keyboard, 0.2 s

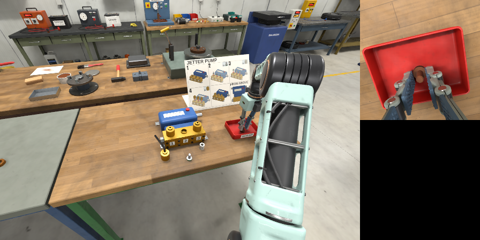R 331 562 604, 0 100 0, 97 0 25, 22. Base. Camera 1486, 0 65 76, 100 0 0

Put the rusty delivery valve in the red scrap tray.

> z4
